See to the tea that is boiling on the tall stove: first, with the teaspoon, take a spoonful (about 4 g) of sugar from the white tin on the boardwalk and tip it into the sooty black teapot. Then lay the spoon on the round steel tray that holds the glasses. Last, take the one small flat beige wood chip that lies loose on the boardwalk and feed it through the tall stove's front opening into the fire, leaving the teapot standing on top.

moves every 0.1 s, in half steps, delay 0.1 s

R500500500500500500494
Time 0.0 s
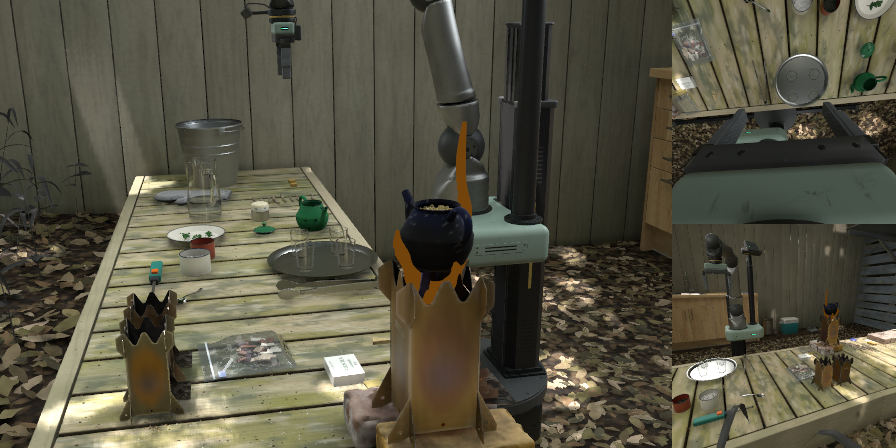C516 R465535716500600500483500599110e554486704

R494510497500506500500
R485528492499516498483
R475546486501524497500
R468556483501532497478
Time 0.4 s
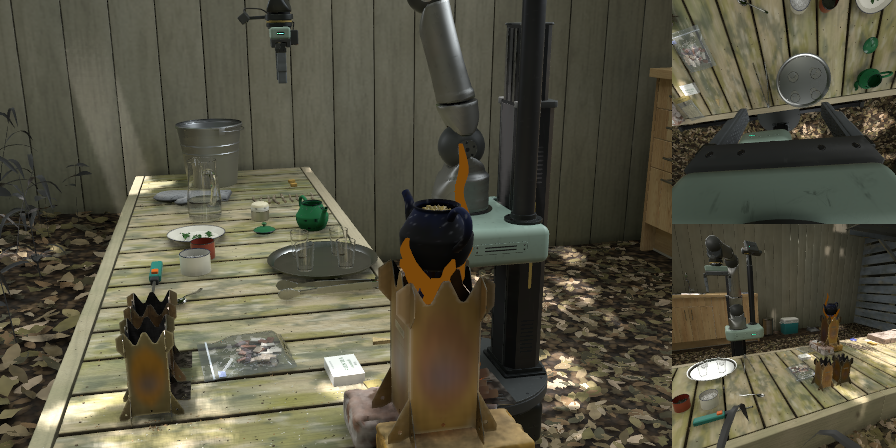C516 R463539715501600500491500600093e553487703

R465560480500536496500
R462564479500536496490
R462564479499536498500
R465562480499536498490
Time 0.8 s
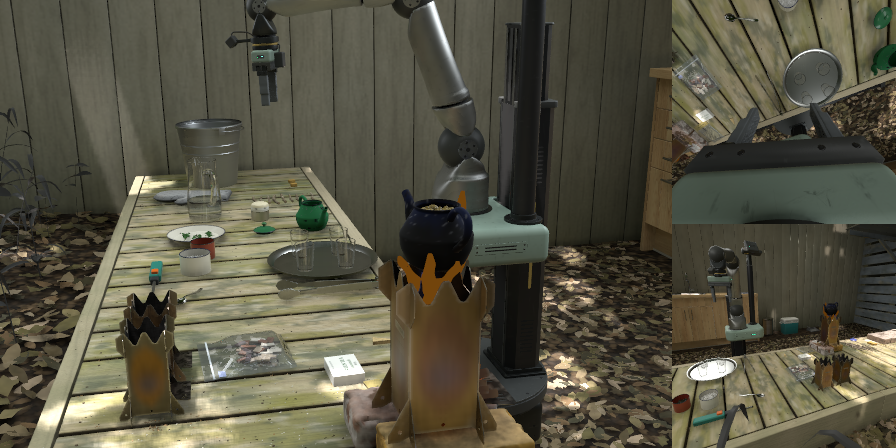C516 R454555710504600499521500598073e542490701

R463562481498536496500
R461564477498536496492
R462562479499534498500
R462562479499534498493
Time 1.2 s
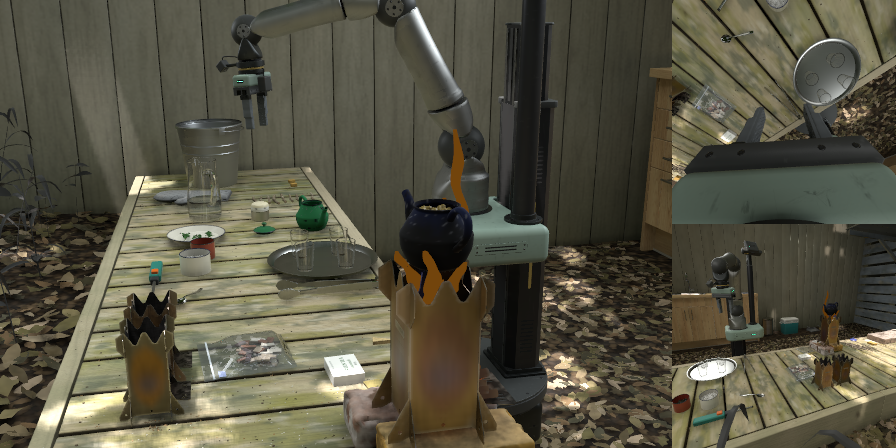C516 R446569705506600497547500588055e531495698

R463564481498536496500
R464564478496536497494
R464562478497536499500
R462562479497536499496
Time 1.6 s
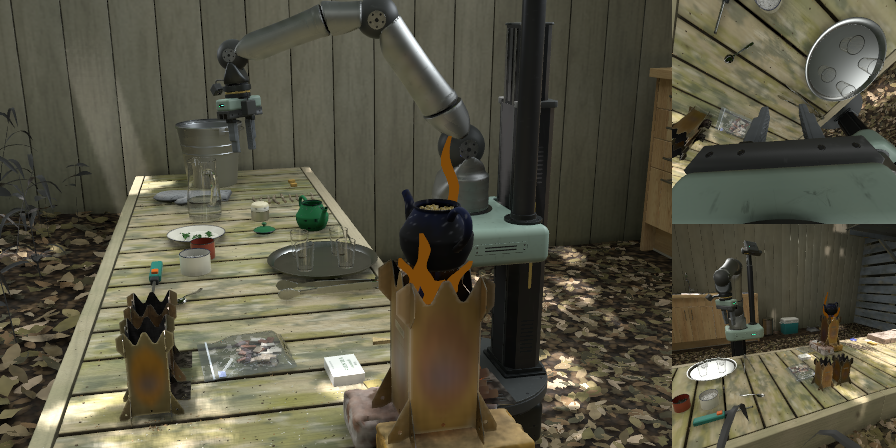C516 R438583701507600493570500572042e521502695

R462562479497536499500
R462562479496536497497
R462564479496536497500
R462564479497536499500
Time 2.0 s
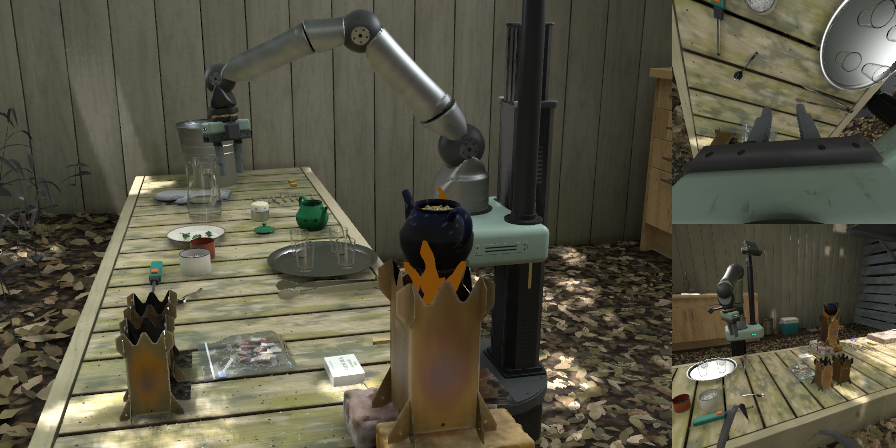C516 R429597696507599489587499550035e511510693

R462562479497534499500
R461562477496534500500
R460564480496536500500
R462562479496536502500
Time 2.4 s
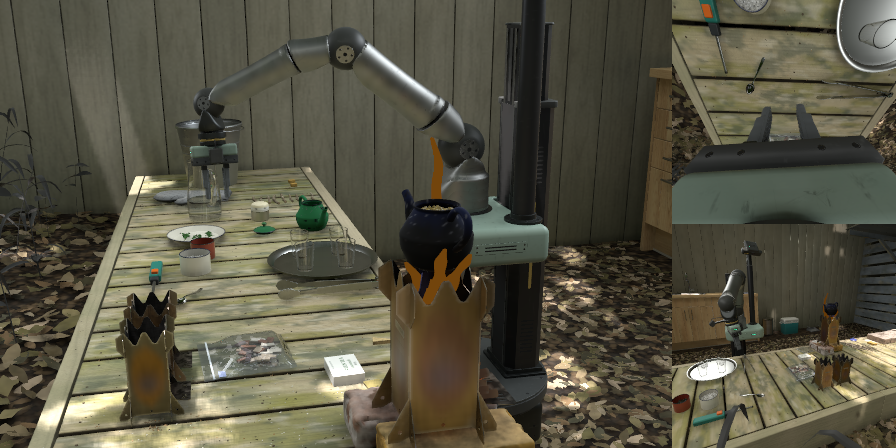C516 R421611692504599485597499525035e502520690

R460564480498536501500
R462562479497536499500
R459564478496536500500
R459564478495536503500
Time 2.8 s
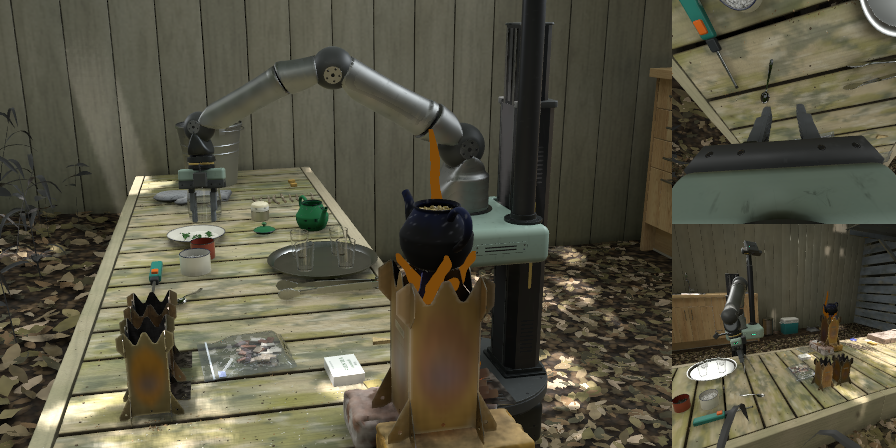C516 R413623688501598483600499500035e496529689

R462572479496534502500
R465586480496532502500
R471596484496526502500
R480598492498518501500
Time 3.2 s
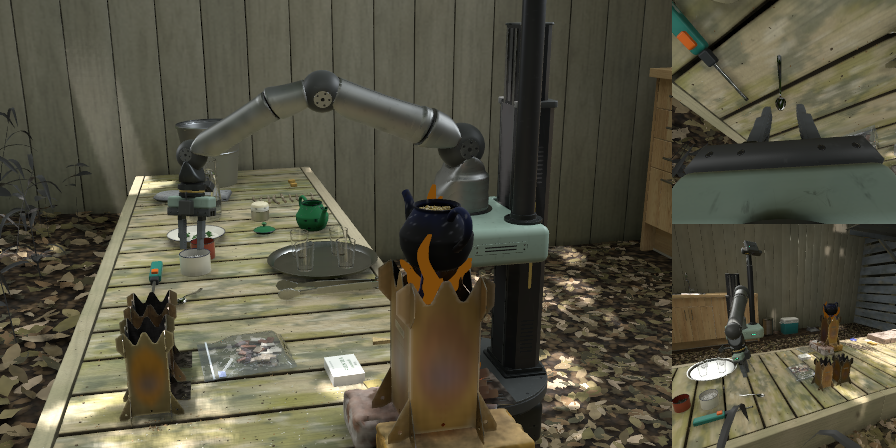C516 R404643683495598480596499473035e488546687

R489584497499510503500
R496562497
R500534500
R500516500500500500500
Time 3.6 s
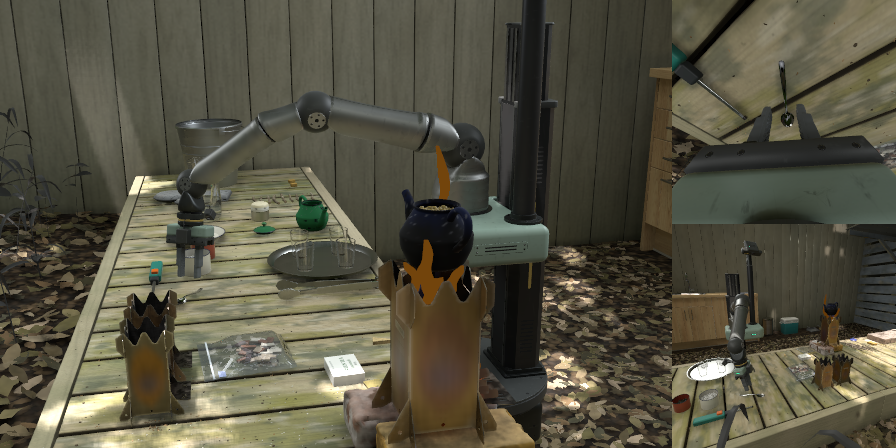C516 R403657682493598480595500469035e485554687

R500502500
hold
hold
hold
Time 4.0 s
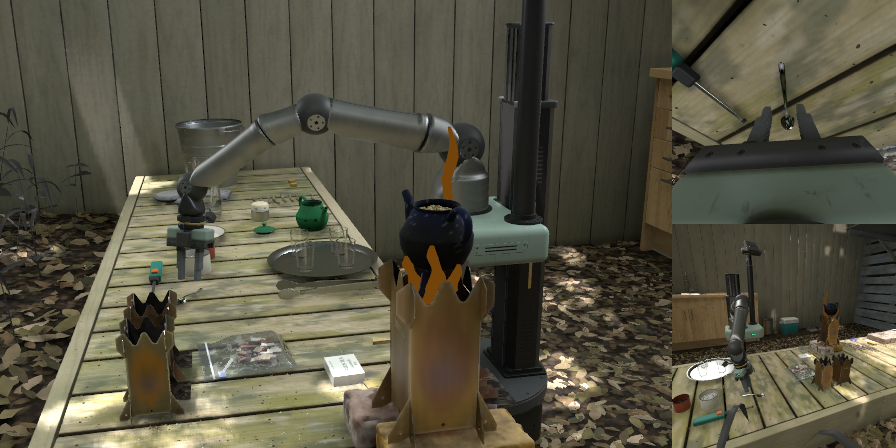C516 R403658682493598480595500469035e485555687

R504522500500498500500
R506544499
R504550500500498500500
R503540501
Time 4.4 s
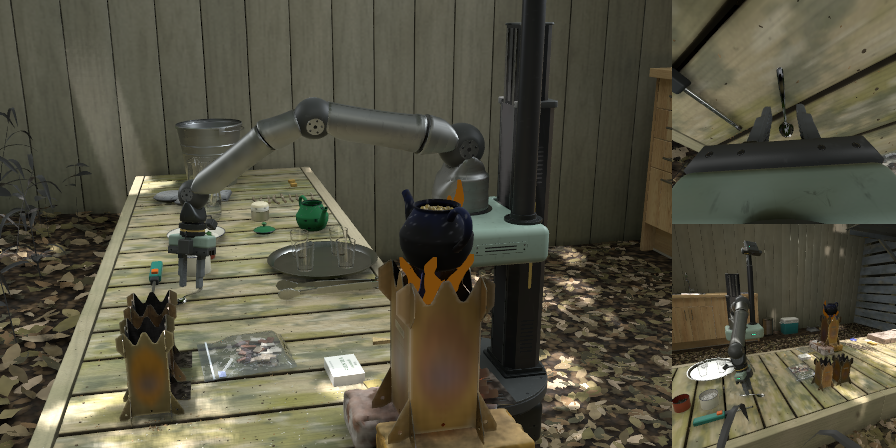C516 R404665682494598480596500470035e484559687

R501524502
hold
R500500500
R500500500500500500465
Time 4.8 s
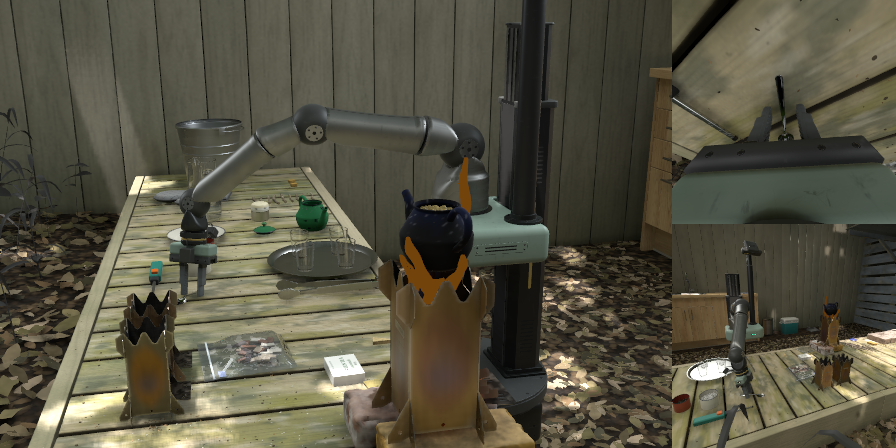C516 R404668682494598480596500471035e483562687

hold
hold
hold
R500496500
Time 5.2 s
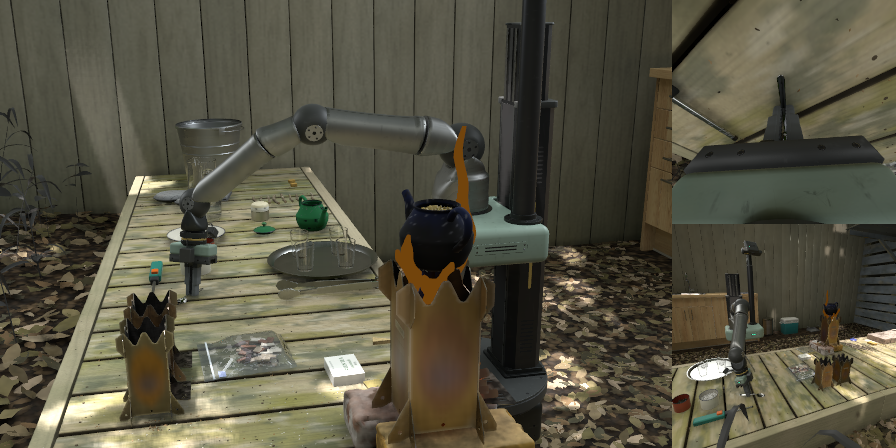C516 R404668682494598480596500471006e483562687

R500480500
R499458498
R500434500
R500418500
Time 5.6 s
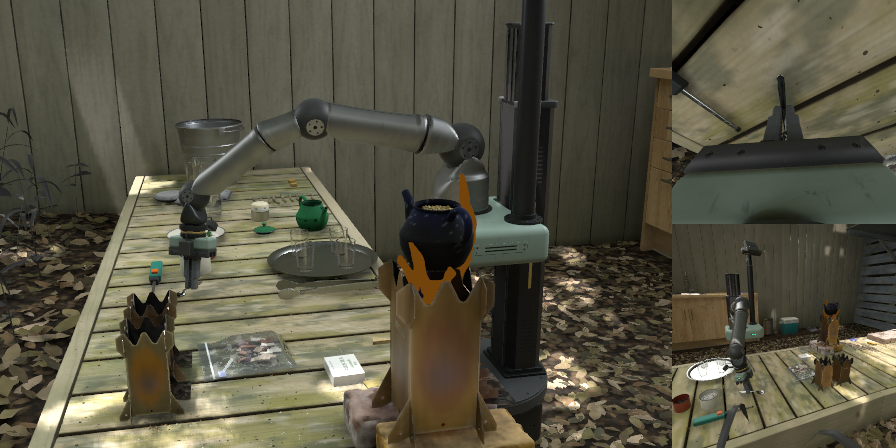C516 R404659682493598480596500470006e485555687

R500412500
R500418500e518454491
R502436499
R502458499
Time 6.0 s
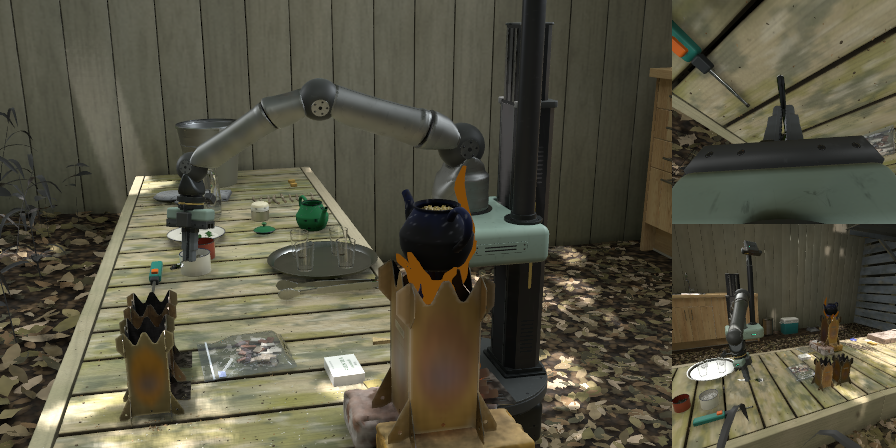C516 R404642682493598480596500471006e489545686

R501480502
hold
R498500501
hold
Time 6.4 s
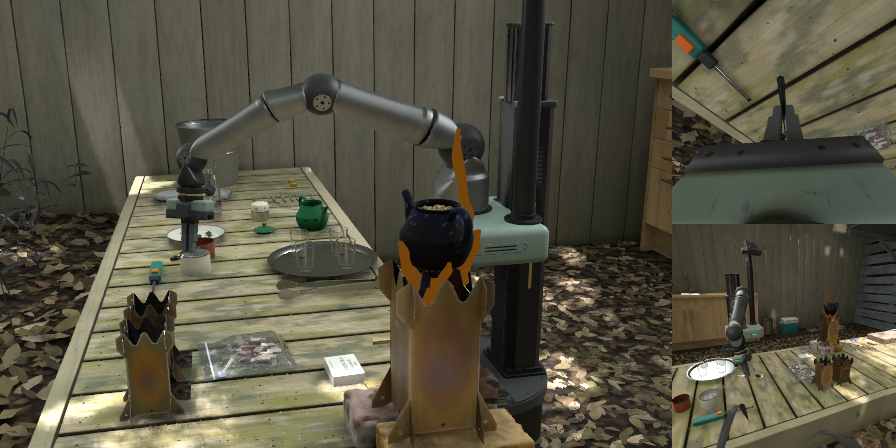C516 R404639682494598480596500471006e489543686

R500500500 B500499500
B500490500
B500476500
B501461500
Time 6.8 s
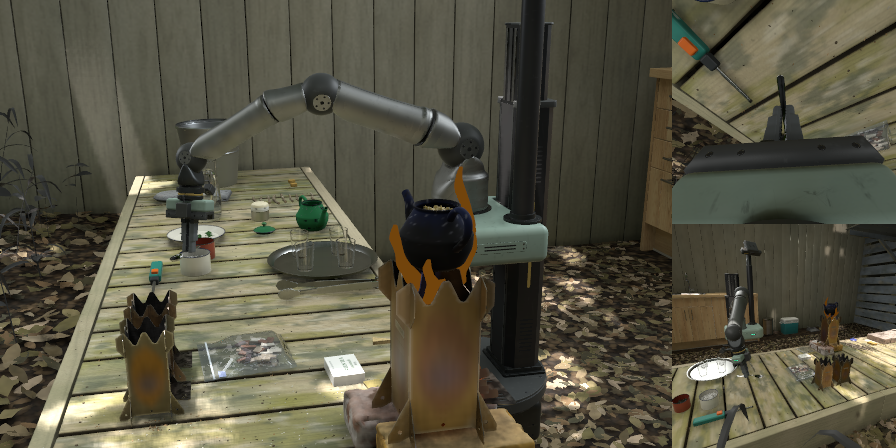C516 R403639687494598480596500471006e488543690

B501453500
B500454500
B501464500
R499500498 B501480500
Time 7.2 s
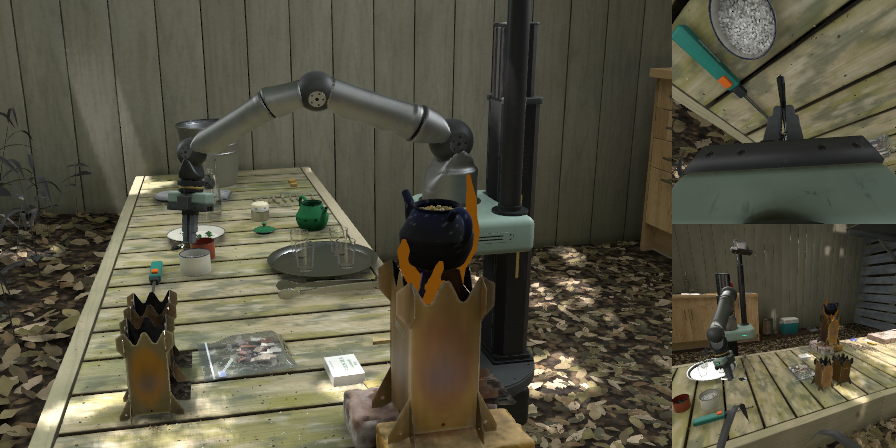C516 R399639706494598480596500470006e485543709

hold
hold
hold
hold
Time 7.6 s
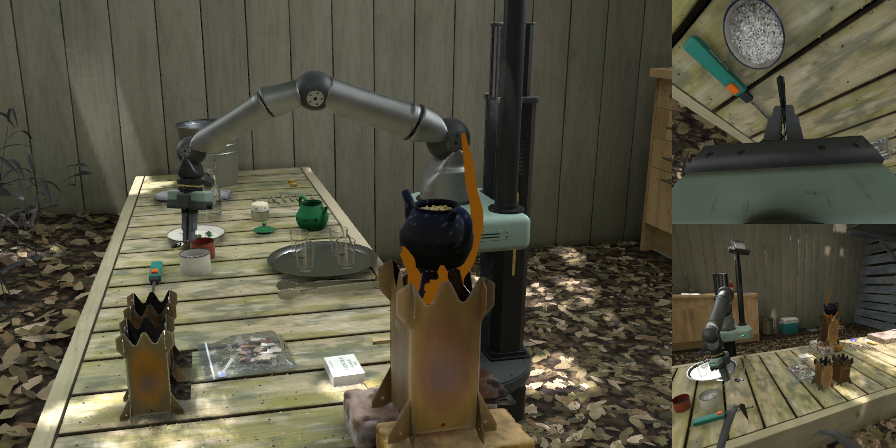C516 R399639707494598480596500471006e484544710

hold
hold
R499496516508496498500
R500490534518494495500
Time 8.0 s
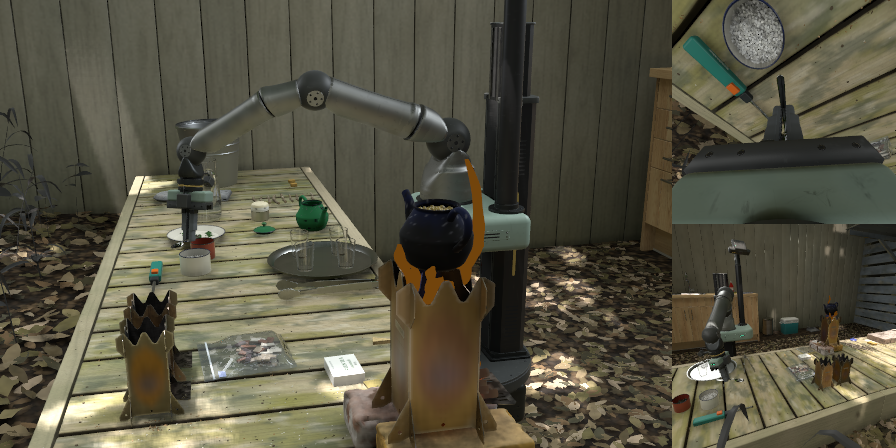C516 R399639707494598481596500471006e484544710

R501486549526490493500
R501484558532488492500
R498482562534488491500
R499482564535488493500
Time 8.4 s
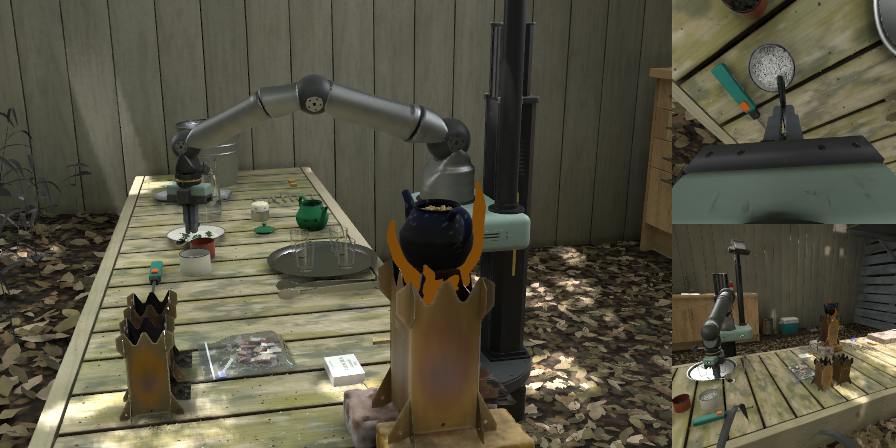C516 R399636719500600501598500478006e484546708

R498480564535486493500
R498480562533486494500
R497480563534488496500
R497480563535488498500
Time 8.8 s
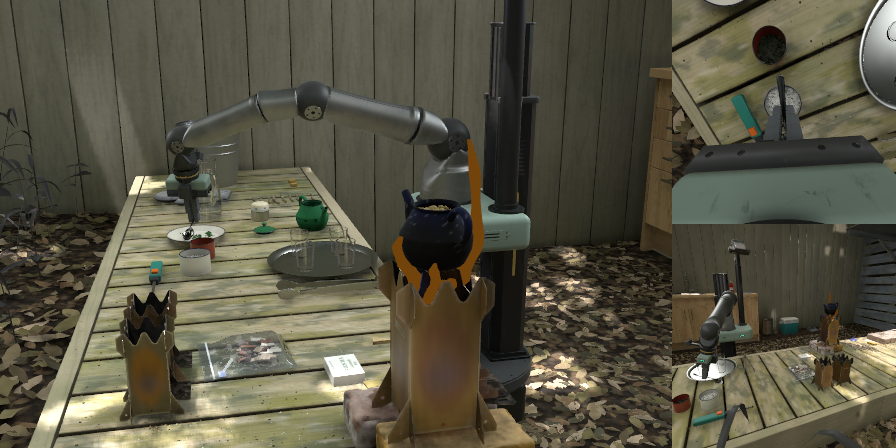C516 R399632733503596526599500489006e483550706

R495482559535488498500
R495486555536488499500
R496502540536490499500
R498518522536494499500
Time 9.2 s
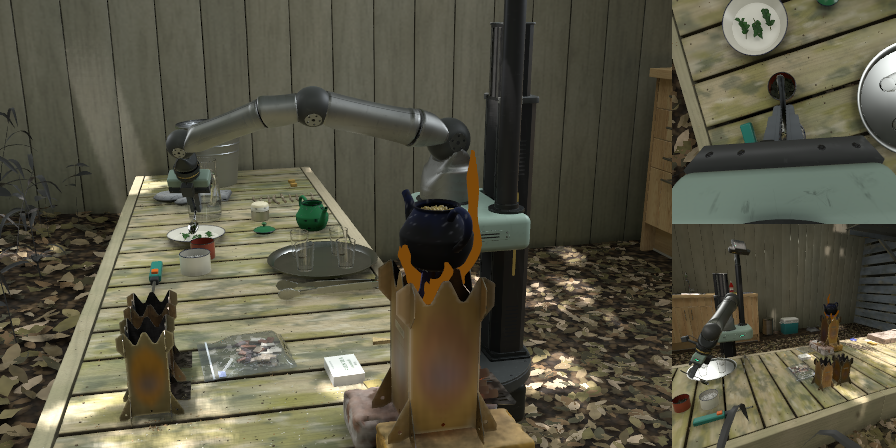C516 R398628746501586551600500497006e483553702

R498526505530498500500
R500526496521498501500
R500516496
hold
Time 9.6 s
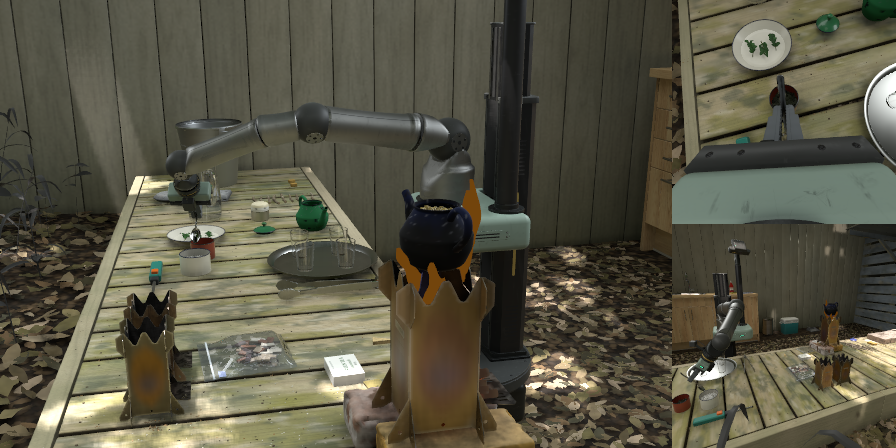C516 R398634746500575567600500500006e483562696

R500500500500500500500
R500500500
R500502500
R500518500
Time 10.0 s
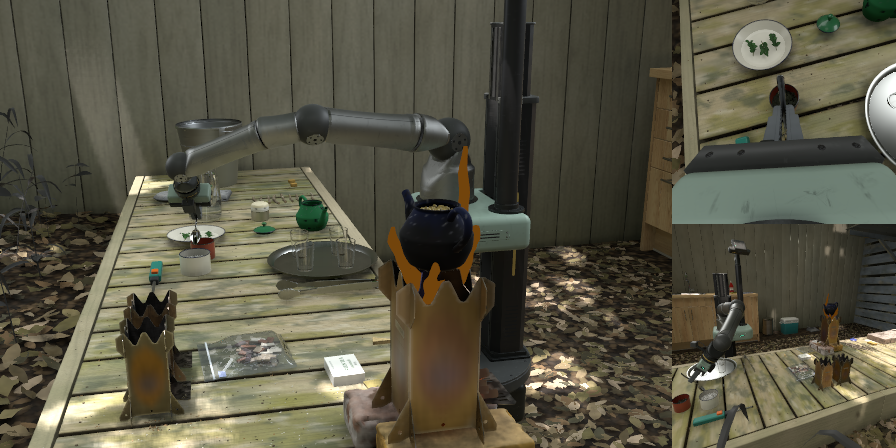C516 R398634746500574567600500500006e483563695

R502536499
R503546496
R502546495497500499500
R502548495495500498500
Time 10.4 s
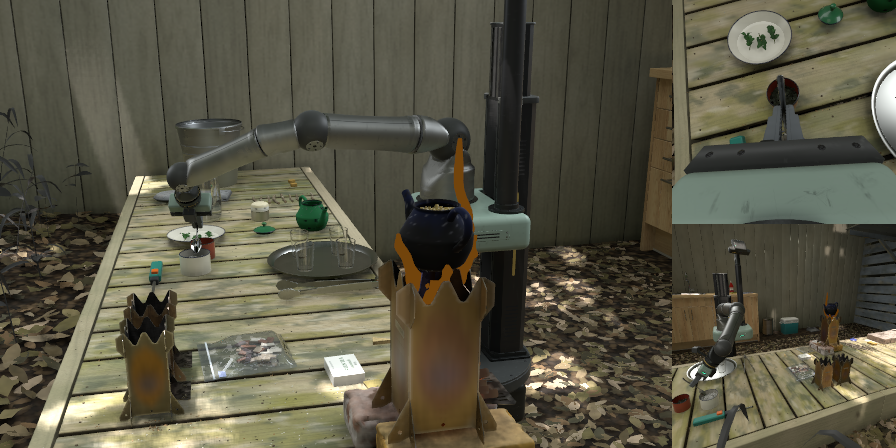C516 R398641746500575567600500500006e483566695

R503544492491500500500
R501534484482500500500
R501522479473500500500
R499514485469500501500
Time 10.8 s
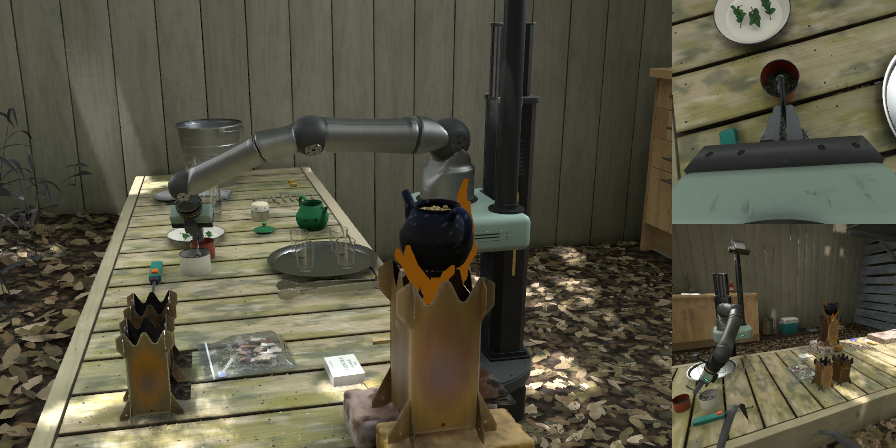C516 R398650743500581559600500500006e481569697

R499508489466500500500
R501506497468500499500
R500502500469500501500
R500500504469500501500
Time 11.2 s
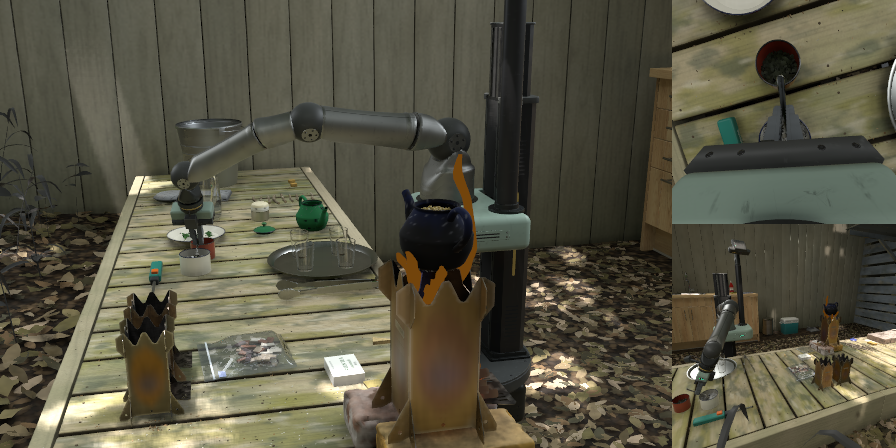C516 R398652742500593538600500500006e480563705

R501500506469500501500
R499500507469500501500
R499500507468500499500
R499498507468500499500
